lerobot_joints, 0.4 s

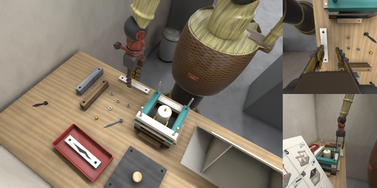R joints 29 14 46 101 1 19 -128, 424 -215 80, 1 0 -100, 99 13 1, 44. Torso joints 361. Base. Camera 813 65 695, -48 -27 -83, -60 80 8
{"j1.pos": 28.9, "j2.pos": 14.2, "j3.pos": 45.5, "j4.pos": 101.2, "j5.pos": 1.1, "j6.pos": 18.6, "j7.pos": -127.6, "grip.pos": 34, "t1.pos": 361.0, "forward.pos": 0.0, "left.pos": 0.0, "turn_left.pos": 0.0}

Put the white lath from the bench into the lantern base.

{"j1.pos": 31.1, "j2.pos": 14.4, "j3.pos": 47.2, "j4.pos": 102.6, "j5.pos": 0.7, "j6.pos": 16.1, "j7.pos": -129.7, "grip.pos": 34, "t1.pos": 361.0, "forward.pos": 0.0, "left.pos": 0.0, "turn_left.pos": 0.0}
